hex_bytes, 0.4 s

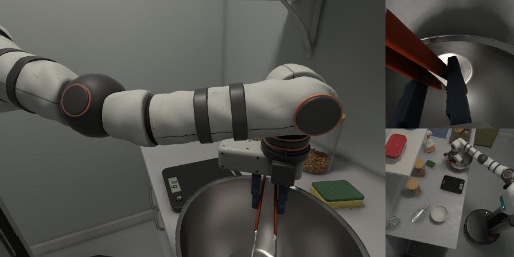R 143 283 275, 5 100 1, 93 -4 -36, 31. Camera 390, -1 42 91, 100 3 0

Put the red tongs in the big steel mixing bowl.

801834801809803800558
